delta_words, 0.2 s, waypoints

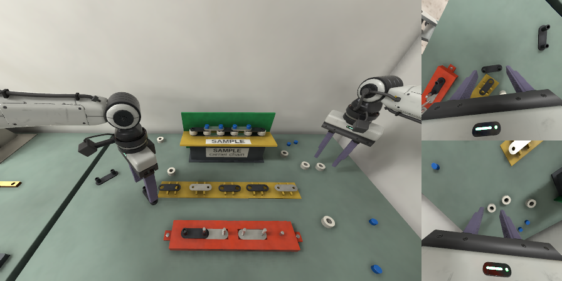R 418 426 370, 0 100 0, -70 0 72, 48. L -201 428 256, -8 99 -9, -70 0 71, 84. Base. Camera 484, 0 68 74, 100 0 0

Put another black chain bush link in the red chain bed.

R right 0 L right 2 down 16 near 1 tipaway 0 B500500500
